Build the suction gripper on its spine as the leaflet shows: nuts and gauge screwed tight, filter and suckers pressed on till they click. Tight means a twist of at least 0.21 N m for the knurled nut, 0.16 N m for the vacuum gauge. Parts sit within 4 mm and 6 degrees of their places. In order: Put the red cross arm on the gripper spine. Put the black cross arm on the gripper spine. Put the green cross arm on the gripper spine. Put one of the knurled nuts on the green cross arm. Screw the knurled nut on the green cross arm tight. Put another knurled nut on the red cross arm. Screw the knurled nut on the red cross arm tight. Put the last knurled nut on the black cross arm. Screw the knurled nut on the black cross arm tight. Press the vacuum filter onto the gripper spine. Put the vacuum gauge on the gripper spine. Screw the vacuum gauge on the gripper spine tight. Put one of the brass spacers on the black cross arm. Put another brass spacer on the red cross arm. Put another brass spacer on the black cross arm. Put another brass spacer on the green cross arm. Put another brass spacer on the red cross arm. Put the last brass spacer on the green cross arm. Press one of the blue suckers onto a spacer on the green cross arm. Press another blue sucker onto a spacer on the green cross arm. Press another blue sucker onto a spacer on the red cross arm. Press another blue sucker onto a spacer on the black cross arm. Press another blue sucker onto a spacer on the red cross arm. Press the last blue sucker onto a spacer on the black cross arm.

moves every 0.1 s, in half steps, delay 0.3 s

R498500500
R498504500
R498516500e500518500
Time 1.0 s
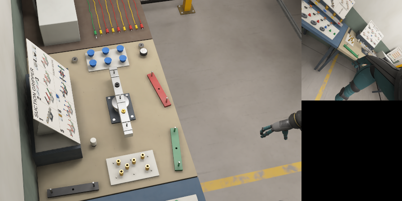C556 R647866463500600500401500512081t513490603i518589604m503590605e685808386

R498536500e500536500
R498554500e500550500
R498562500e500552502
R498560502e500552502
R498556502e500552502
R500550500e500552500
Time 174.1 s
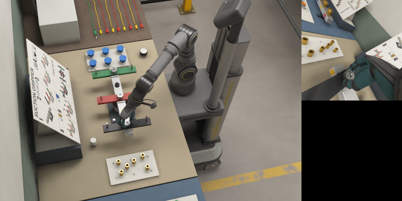C556 R490889489501600500417501444023t514522604i520557605m505557606e554831571

R498498502502632502500
R498500502502628502500
R498500504502596502500
R500500504502554502500t500509498i499496499m500495498
R500500504502514502500t500504499i500499499m500498499
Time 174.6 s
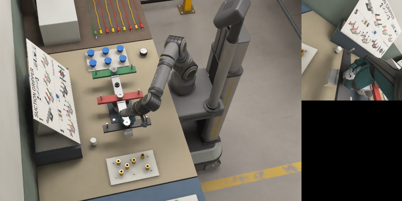C556 R490889489501600499410501544023t513521604i521556605m505557606e539838555

R500500504502490500500t501500500i500501500m500501500
R500498502500472500500t500499500i500502500m500502500
R500498502500462500500t500499500i500502500m500502500
R500498502500458500500t499498500i500502500m500503500
R498500502500458500500t499495500i500505500m500506500
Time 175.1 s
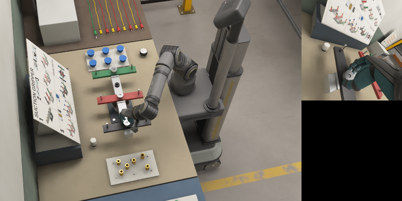C556 R490889489500600500420500560025t514520605i521558605m505557606e537841550

R498500502500458500500
R498500502498454500500t500497500
R500498502498432498500t500499500
R500498502500404498500m501500500
R500498502500384498500
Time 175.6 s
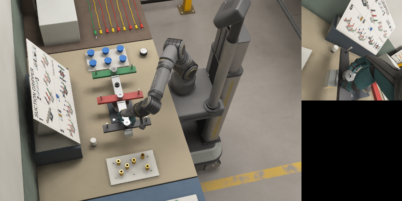C556 R490889489500600500406500533036t513515605i521563605m505564606e541837557

R500498502500374500500
R498498502498376500500
R496496502496380500500
R494496502496384500500
R494496500496384500500
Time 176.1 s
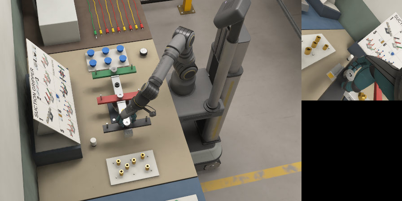C556 R491889489501600502409502460037t513514605i521564605m506564606e551831568

R496496500496382500500
R498498498496376498500
R498498498496372498500e388534498
R498498498498370498500
R498498502498370498500
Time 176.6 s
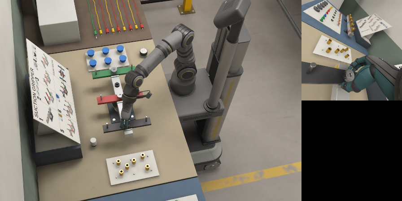C556 R490889490500600501472501404037t513514605i521564605m506564606e550831571

R498498502498372498500
R498500502500372496500t500506500i499496501m500494500
R498500502500372498500
R500504502502394498500i499495500m500494500
R500504504502436498500t500505500i500493500m500494500
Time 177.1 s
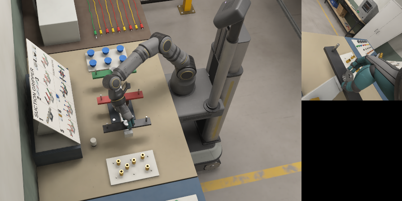C556 R490888489499600500562500422037t513515605i521563605m506564606e526841568

Rt499500500i500493500m500494500
Rt500501499i500499499m500498499
R498500504502498500500t500507498i500498498m500497498
R498500504t501512497i499496498m499496497
Rt501514497i499494499m499494498
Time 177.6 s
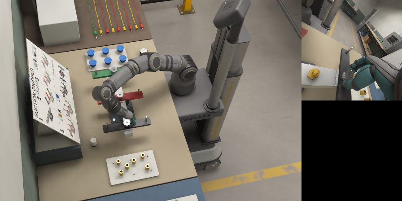C556 R490889489500600500595500468026t513518605i520557606m506556606e514857553

hold
R500498502500508500500t502519495i499490498m500490497
R500500502500520500500t503525491i498486496m500487495
R500498502500546500500t504526491
R498498502500580500500t504527490m500486494
R498498504500606500500i499486496
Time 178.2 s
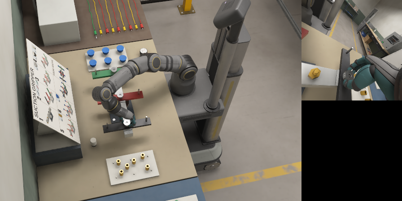C556 R490889489500600500595500467023t512521604i520557605m505557605e514857553

R500498504500620500500
R500498504500624500500
R500500504500626500500
R498500504500626500500
R498500504500626502500
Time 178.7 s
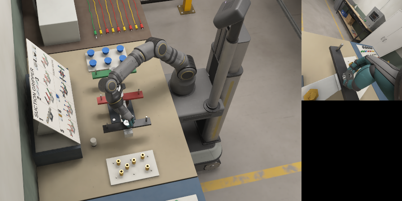C556 R490889489500600501562500422022t512521604i521556605m506556605e523844567

R498500504500622502500t506527490
R500500504498618502500
R500500504498614502500
R502500504500614500500
R502500502500610500500
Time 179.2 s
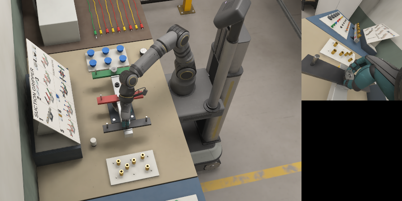C556 R490889489500600501466501406022t512522604i521556606m506556605e550831571

R500500502500596502500t505526491i497485495
R500498502500582504500
R498498502500572502500
R498500502500568502500
R498500502500568500500t506526490
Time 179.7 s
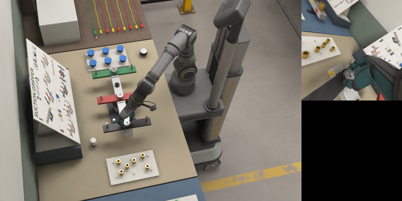C556 R490889490501600500412501452022t513522604i521557606m506557605e553831570

R498500502502568500500
R498500502502568500500
R498500502502564500500t508527489
R500498504500550502500
R500498504500536502500
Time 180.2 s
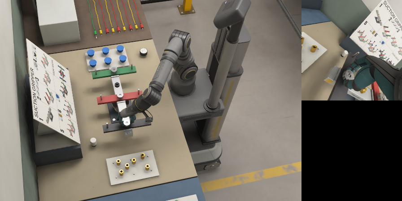C556 R490889489501600500400501502022t511521604i521555605m507557605e546833564

R500498504500526500500
R498498504500524500500t510527490i496487495
R498500504500524500500
R498498504500524500500
R500498502500498500500
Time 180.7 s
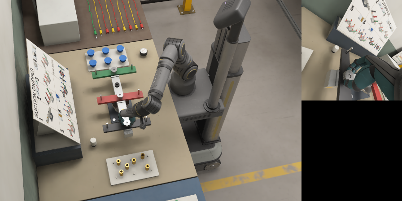C556 R490889489500600500407500536021t511522604i522555605m507556605e541837557

Rt512528489
hold
hold
hold
R500498502500508500500
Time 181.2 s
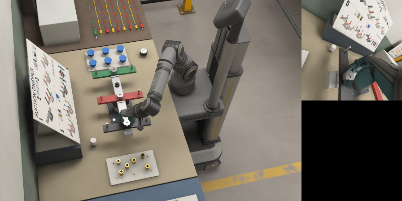C556 R490889489499600500410499543022t511521604i521555605m507556605e540838555

R500498502500516500500
R500498502500524500500
R500498504500524500500
R500498504500518500500
Rt502525490m498485494
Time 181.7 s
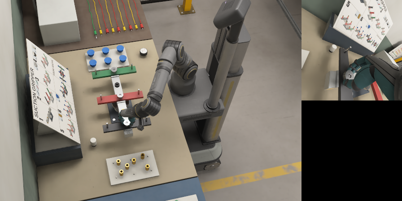C556 R490889489499600500410499544022t513521604i521555605m506556605e539838555

Rt497520492m498484494
Rt493517494
hold
Rt496513495i498492497m500489495
Rt498505498i499497499m500496498
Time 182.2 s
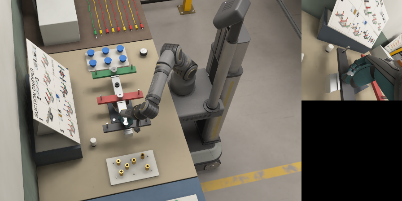C556 R489889489499600500416499554014t524528603i520552604m505556605e538840552

R506496506t501500500i500501500m500501500
Rt501500500i500501500m500501500
R504496506t500499500i500501500m500501500
Rt499499500i500501500m500502500
Rt496494500i500504500m500505500
Rt492489501i499508500m500507500
Rt490488501i499508500m500505500
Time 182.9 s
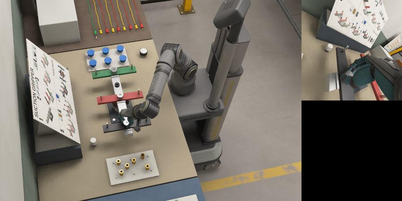C556 R490889489499600500416499554020t526525603i520556605m505558605e538840552

Rt489492501i500504500m500502500
Rt494498500
R498488502498496500500t497501500
R498472502498488500500
R498446502500470500500
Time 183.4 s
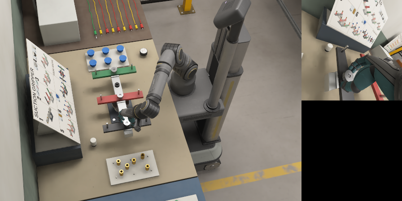C556 R490889489499600500416499554039t514513604i520565605m505564606e538840552

R500422502500448500500t499500500i500501500m500501499
R496406504500434500500
R492400506500426500500m500501500
R472416516500424500500
R448440529498424500500
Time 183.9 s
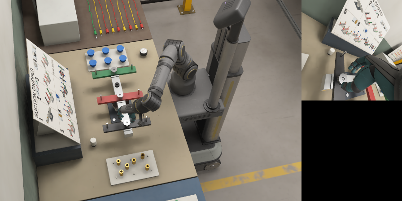C556 R490879489500600500407500536038t513514604i520565605m505565605e540838556

R425472541498424500500
R413498546498424500500
R407518538500422500500
R404532526500422500500
R408542500498422500500
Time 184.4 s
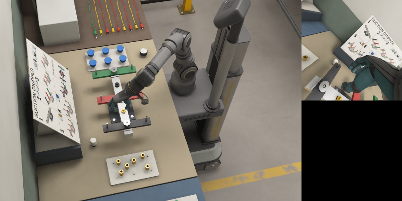C556 R481865494500600499402500480039t512514604i520565605m505565605e547833567

R417548471498422500500
R431550447498422502500
R443552429498420502500
R455554423498420502500
R461560421498420500500
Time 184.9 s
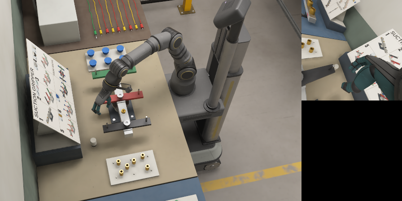C556 R461874493501600500433500426039t512514604i520565605m505565605e532838569

R469576435500436500500
R477594452500458500500
R486598472
R494586488
R498564496e486506520
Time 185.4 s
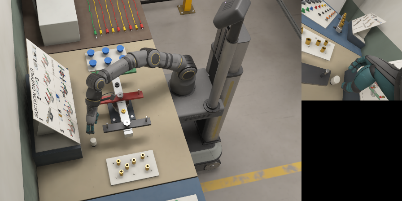C556 R453889478501600500479500402039t512514604i520565605m505565605e512859556

R500538500e490504518
R500518502e494504510
R500508502e498500504
Re500500502
hold
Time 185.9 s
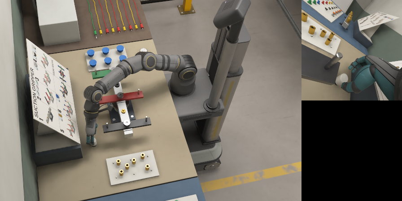C556 R452902476501600500482500402039t512514604i520565605m505565605e509861558

hold
R498514502
R498528502t500502500i500497500m500497500
R498540502t500505500i500495500m500495500
R500536502m500495500
R500524502t500504500i500496500m500495500
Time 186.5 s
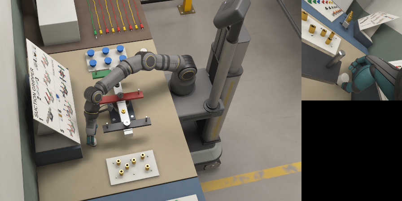C556 R452903476501600500482500402039t512514604i520565605m505565605e509862558

Rt500504500i500496500m500495500
Ri500496500m500495500
Rt500503500i500496500m500495500
Rt500499500i500496500m501500500
Ri500498500
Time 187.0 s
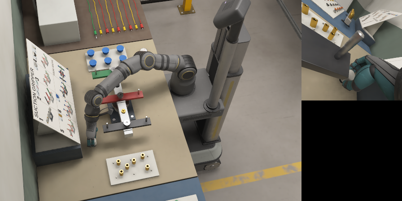C556 R452910476501600500481500402027t513519604i520559605m505558605e508863559

Rt501509498i499497499m500495498
R500496502t502518495i499494498m499491497
R500482502t502516496i499495498m499492497
R500460502500502500500t501517495i499494498m499492497
R500428500500510500500i499493498
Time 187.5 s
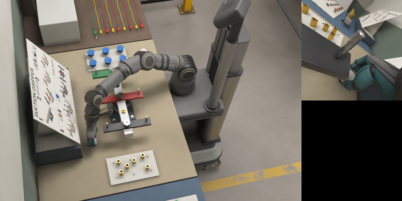C556 R452910476501600500481500402023t513521604i520556605m506556605e508863559

R500402502500520500500m500491497
R500388506500526500500
R504388516500528500500
R517402542498530500500t501517495i499492498
R531420571500530500500t501518495m500490496
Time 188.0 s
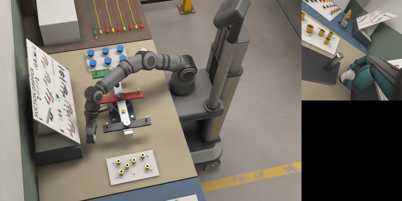C556 R452900476501600500477500403021t513522604i520556605m505555605e510860558

R544442597500530500500t501519494i498491498
R550460611500530500500t501522493i498490497m499488495
R552474617500532498500m499488495
R552480621500532498500
R548486621502532498500
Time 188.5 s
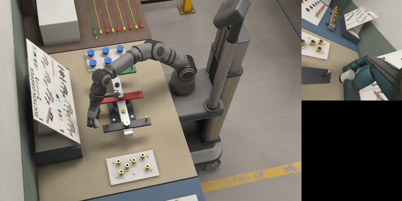C556 R456880486500600499456499410021t513522604i520555605m506556605e520846566

R544488623502530498500
R538490623502526498500
R536490625500520498500
R532492625
R530494623
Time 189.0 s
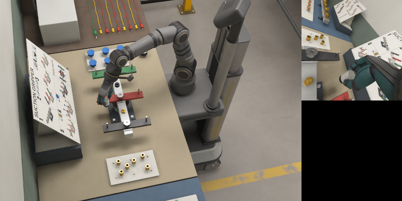C556 R467875512500600499436499423020t512522604i520555605m505555605e548831576

R526500614
R522506596
R513518564
R507526534
R500526514
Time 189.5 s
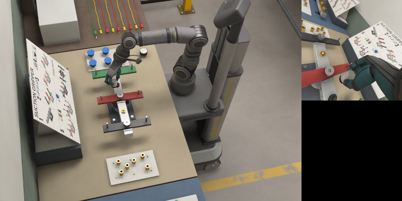C556 R475874540500600498429499429020t512522604i520555605m505555605e569831570

R500520504
R498512502
R498508500
hold
hold
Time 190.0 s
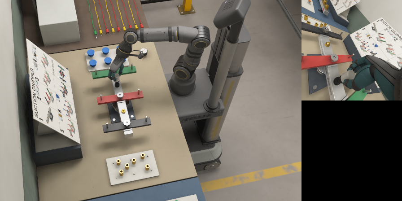C556 R476879547501600499430500429020t512522604i520555605m505555605e570831570

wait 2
R500504500
R500508500502500502500
R500510500
R500512500
R500512500
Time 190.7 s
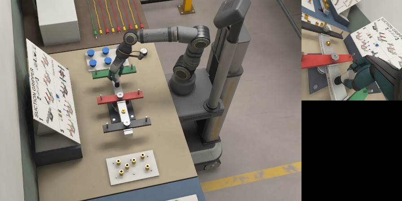C556 R476880546501600499430500429020t512522604i520555605m505555605e570831570

R500512500
R498512500
R498512500
R498512500
R498510500
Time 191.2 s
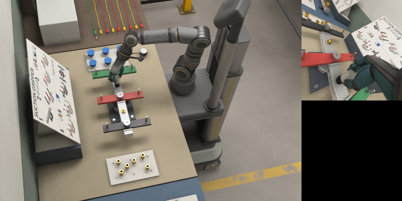C556 R476883546500600500430500429020t512522604i520555605m505555605e570831570

R498508502
hold
hold
R498506502
R498510502
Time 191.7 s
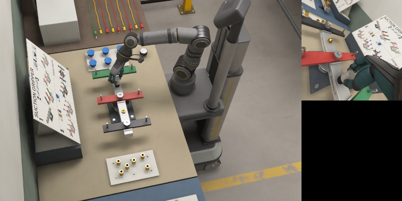C556 R476885546500600500430500429020t512522604i520555605m505555605e570831570

R498516500
R498520500
R500522500
hold
R498514502t503523492
R498504502
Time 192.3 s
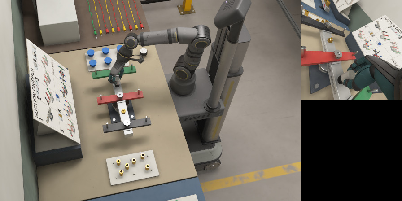C556 R476885546499600500430499429020t512522604i520555605m505555605e570831570

R498498502
R498492502
hold
hold
hold
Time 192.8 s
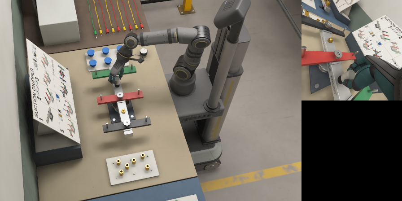C556 R476885546500600500430500429020t512522604i520555605m505555605e570831570

Rt502517495i499492498m500491497
R498498500t500506499i500497499m500497499
Rt500499500i500501500m500501500
Rt500499500i500501500m500501500
Rt500499500i500502500m500502500
Rt500499500i500503500m500502500
Rt500495500i500506500m500506500
hold
Rt500497500
hold
R500486502
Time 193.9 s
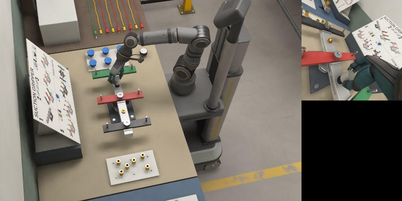C556 R476884546500600500430500429029t512518605i520560605m505559605e570831570

R500468502500498500500
R500444506500492500500
R500430512500482500500t500499500i500501500m501501500
R507438540500474500500t500493500i500507500m501507500
R513458572500470500500t500491500i500509500m500509500
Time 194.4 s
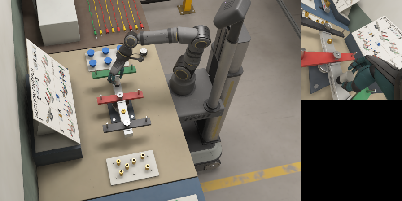C556 R476882546500600500430500429035t512515605i520563605m505563606e570831570

R522486602498466498500
R524508616498464498500
R528524622500462498500
R532532621500462500500
R538534619500468500500
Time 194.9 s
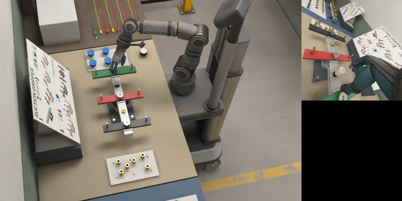C556 R478872556499600500444500417050t512508605i520571605m505571606e568831572

R544536617500478498500
R552536613
R558538611502496498500
R562538607
R568540605
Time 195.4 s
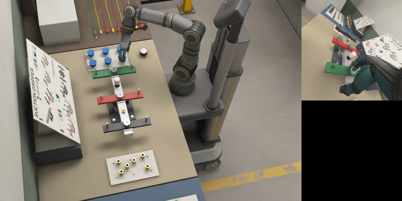C556 R486877582499600499466499406053t512506605i520572605m505572606e563830577

R568544601
R568552597
R555564579
R541574557
R525576532
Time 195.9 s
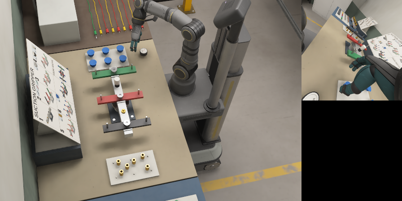C556 R499886605500600499467499405053t512506605i520572605m505572606e562830579

R512570516
R502552504
R498532500
R498516500
R498508500
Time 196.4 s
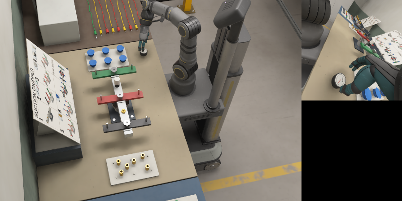C556 R508901617500600499467499405053t512506605i520572605m505572606e558830584

hold
hold
hold
R500500500
hold
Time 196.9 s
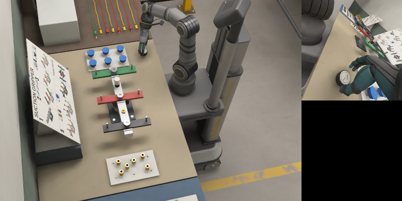C556 R508905617500600500467500405053t512506605i520572605m505572606e557830585

R500510500
R500522500t501502500i500498500m500498500
R500532500t501505500i500494500m500495500
R500534498
R500524498t500505500i500495500m500495500
Rt500504500i500495500m500495500
R498504500t500504500i500495500m500495500
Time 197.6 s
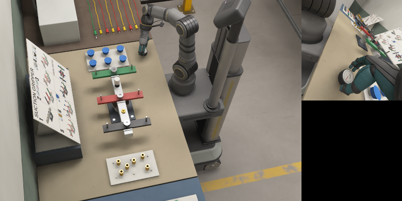C556 R508909617500600500467500405047t513509605i520568605m505569606e556831585

Rt500504500i500495500m500494500
Rt500501500i499500500m500499500
Rt500507499i499498500m500497499
Rt500514498i499495499m500494498
Rt501517497i499492499m500492498
hold
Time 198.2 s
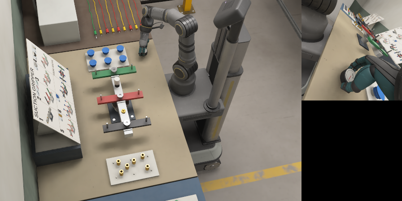C556 R508911617500600500467500405038t513513605i520563605m505563606e555831586

Rt501517496i499491498m500491497
R498500498
hold
hold
R498500500
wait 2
R498484500
R498470496
R498454476500496500500
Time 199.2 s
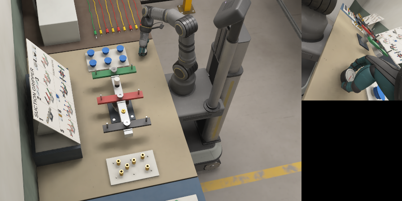C556 R508912617500600500467500405035t513515604i520561605m505562605e555831586

R495446452500492500500
R495440422500480500500
R492438402500468500500e541498453
R492438388498460500500
R490438384498456500500
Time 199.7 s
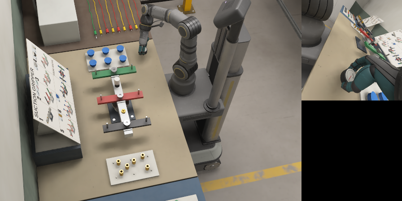C556 R508902610500600500472500404035t513515604i520561605m505562605e561830581

R490440382498456500500
R488442380498454500500
R486446378498454500500
R484450378498454498500
R480454376498456500500
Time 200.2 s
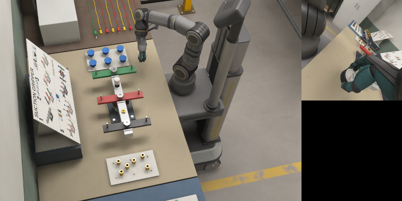C556 R506891588500600500499500400035t513515604i520562605m505562605e568830574

R476458376498456500500
R472464374498456500500
R468470375498454500500
R464476373498454500500
R460480373498454500500
